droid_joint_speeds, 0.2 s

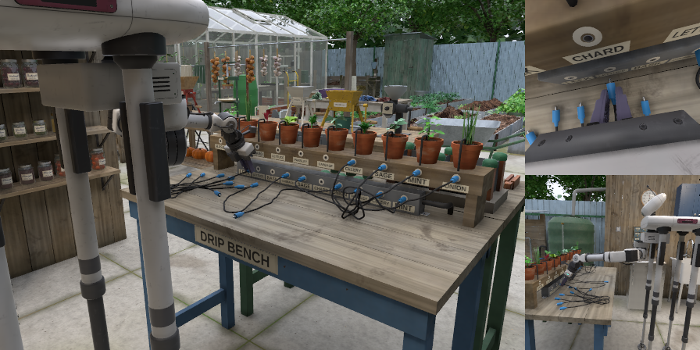R joints -78 94 98 94 -82 -53 -22, 819 281 54, 51 2 -86, 2 -100 -1, 12. Torso joints 612. Base. Camera -272 -782 438, 71 65 -26, 67 -74 -1

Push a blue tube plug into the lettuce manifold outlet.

[0.12, -0.02, 0.00, -0.12, 0.07, 0.01, -0.05, 1.00, 0.000, 0.000, 0.000, 0.00]
